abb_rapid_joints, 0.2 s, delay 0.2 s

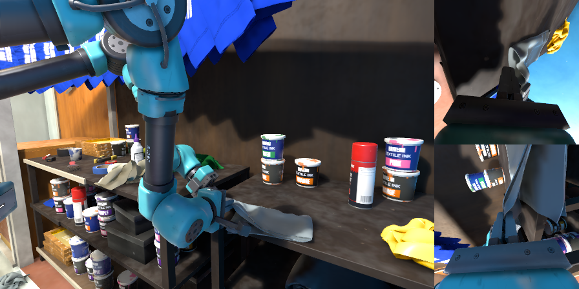R joints -11 70 112 -20 -71 -108, 680 11 752, 80 58 -17, -14 -9 -99, 3. L joints 1 60 110 -53 -28 -95, 691 94 730, 45 -63 -64, 39 -51 77, 0. Camera 437 -517 999, 38 91 -14, 92 -39 -2
T_ROB_R: MoveAbsJ [-10.7,69.9,111.9,-20.2,-70.9,-107.7], vmax, fine, tool0;
T_ROB_R: g_MoveTo 2.7;
T_ROB_L: MoveAbsJ [1.4,60.0,109.6,-53.1,-28.4,-94.6], vmax, fine, tool0;
T_ROB_L: g_MoveTo 0.0;

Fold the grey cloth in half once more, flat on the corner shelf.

T_ROB_R: MoveAbsJ [-11.2,67.7,111.8,-20.6,-68.6,-106.7], vmax, fine, tool0;
T_ROB_R: g_MoveTo 0.0;
T_ROB_L: MoveAbsJ [2.1,60.2,109.0,-55.3,-29.0,-93.1], vmax, fine, tool0;
